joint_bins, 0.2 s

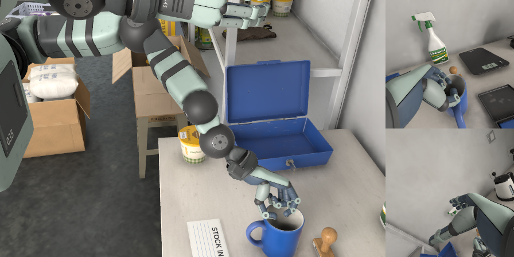R joints 151 44 81 121 66 20 74, 504 -104 546, 66 75 -9, 73 -66 -17, 81, tips 13 -10 103, 18 89 104, 3 90 105, -11 90 102. L joints 100 -1 56 72 27 20 6, 629 -111 99, 13 -57 -81, -98 -18 -4, 6, tips 15 -26 91, 15 -53 92, 5 -36 60, -8 -34 55. Torso joints 737. Camera 402 -621 680, 8 82 -57, 100 -9 1

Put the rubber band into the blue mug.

128 128 128 128 128 128 128 255 128 128 128 128 128 128 128 128 128 128 128 128 129 130 129 131 128 129 129 26 128 131 128 128 126 128 128 128 129 128 128 128 128
